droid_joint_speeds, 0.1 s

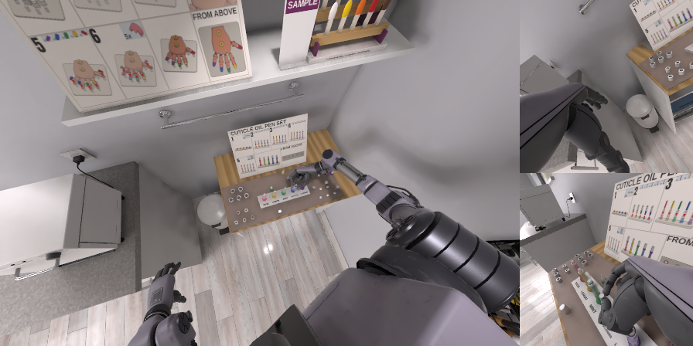R joints -10 39 76 98 -63 -28, 322 -368 111, -27 69 -67, 96 24 -14, 0, tips 15 35 108, 21 54 110, 5 45 66, -12 42 59, -28 39 53. L joints -31 7 135 12 -68 -11, 300 260 230, 0 0 -100, -97 26 0, 96, tips 15 12 123, 26 -105 124, 5 -106 125, -16 -106 122, -40 -102 103. Torso joints 651. Base. Camera 206 -37 960, 31 -25 -92, -63 -78 0

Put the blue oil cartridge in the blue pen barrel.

[0.06, -0.06, -0.13, -0.03, -0.03, -0.09, 0.99, 0.000, 0.000, 0.000, 0.000, 0.000, 0.000, 0.000, 0.000, 0.000, 0.000, 0.000, 0.000, 0.000, 0.000, 0.000, 0.00, 0.00, 0.00, 0.00, 0.00, 0.00, 0.00, 0.000, 0.000, 0.000, 0.000, 0.000, 0.000, 0.000, 0.000, 0.000, 0.000, 0.000, 0.000, 0.000, 0.000, 0.000, 0.000, 0.000, 0.000, 0.00]
